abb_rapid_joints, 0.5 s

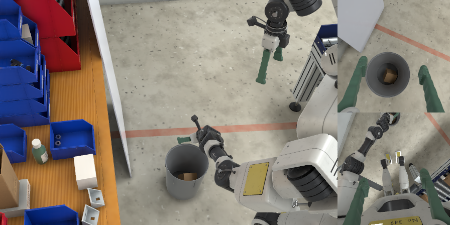R joints 170 10 -89 105 -84 55 -171, 379 -37 1185, -15 0 -99, 0 -100 0, 124. L joints 66 -4 -67 44 -10 -31 45, 636 -71 502, 48 -32 -82, -55 -83 0, 124. Torso joints 357. Camera 157 1014 2189, 31 -53 -79, -82 -57 6
T_ROB_R: MoveAbsJ [169.7,9.5,-89.1,104.6,-83.7,55.2,-171.1], vmax, fine, tool0;
T_ROB_R: g_MoveTo 124.0;
T_ROB_L: MoveAbsJ [66.3,-3.7,-67.2,44.2,-9.7,-31.2,45.4], vmax, fine, tool0;
T_ROB_L: g_MoveTo 123.8;
Set_torso [356.7];

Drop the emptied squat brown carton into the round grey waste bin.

T_ROB_R: MoveAbsJ [169.7,9.6,-89.1,104.6,-83.7,55.2,-171.1], vmax, fine, tool0;
T_ROB_L: MoveAbsJ [62.8,5.0,-65.4,65.5,-12.4,-43.0,47.2], vmax, fine, tool0;
